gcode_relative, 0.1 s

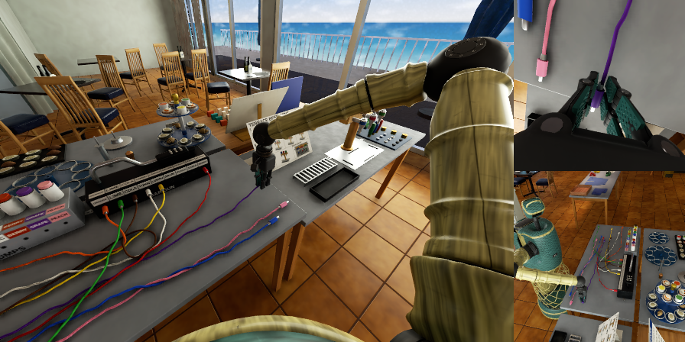R 717 -181 886, 1 1 -100, 87 49 1, 16. Base. Camera 134 -20 1427, 76 -17 -62, -22 -97 0

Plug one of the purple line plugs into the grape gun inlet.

G91 G1 X1.5 Y12.1 Z17.1 A0.0 B-0.1 C3.9 S0.0
